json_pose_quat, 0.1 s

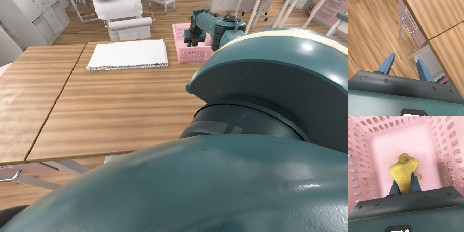R 462 -790 831, 30 -38 -87, -76 -65 2, 21. L 419 234 940, 57 -1 -82, 0 -100 2, 60. Base. Head -54 54. Camera 72 -59 1264, 34 -47 -81, -81 -58 0
{"right": {"position": [0.462, -0.790, 0.831], "rotation": [0.113, 0.880, -0.404, 0.223], "gripper": 0.021}, "left": {"position": [0.419, 0.234, 0.940], "rotation": [0.009, 0.955, 0.004, 0.298], "gripper": 0.060}, "base": [0.000, 0.000, 0.000], "head": [-0.950, 0.948]}

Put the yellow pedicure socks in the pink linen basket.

{"right": {"position": [0.461, -0.790, 0.828], "rotation": [0.113, 0.879, -0.405, 0.223], "gripper": 0.013}, "head": [-0.948, 0.948]}
